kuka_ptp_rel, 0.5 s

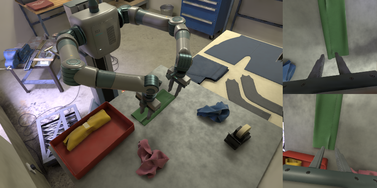R joints 102 26 -109 72 -69 87 -47, 690 -192 82, -17 -1 -99, 99 1 -17, 40. L joints 94 11 -94 63 -78 94 -37, 694 42 82, -16 0 -99, -99 -1 16, 39. Torso joints 657. Base. Camera 1126 -593 887, -51 45 -73, 70 71 -5

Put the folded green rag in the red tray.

R: PTP_REL {A1 1.99, A2 5.03, A3 -3.03, A4 16.54, A5 -7.47, A6 -9.83, A7 11.08}
R: GRIP(53.9)
L: PTP_REL {A1 -0.10, A2 6.49, A3 -1.54, A4 19.13, A5 -6.63, A6 -7.02, A7 12.29}
L: GRIP(53.6)
SET_torso({t1 -0.9})
